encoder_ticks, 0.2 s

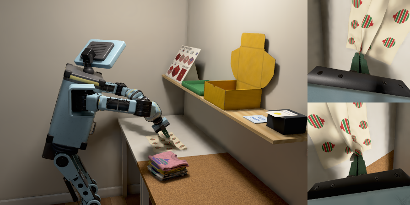R joints 105 28 -109 97 -129 63 -6, 578 -117 901, 53 0 -85, 85 1 53, 1. L joints 92 33 -91 99 44 -72 -16, 576 138 903, 52 0 -85, -85 1 -52, 3. Torso joints 471. Base. Camera 15 -1931 1636, 24 94 -25, 97 -24 1
3240,2361,811,3153,576,2767,1980,1,3091,2423,1013,3175,2554,1232,1862,3,471,0,0,2048

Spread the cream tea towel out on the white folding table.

3222,2364,803,3175,552,2776,2006,0,3069,2433,1007,3199,2534,1234,1883,6,471,0,0,2048
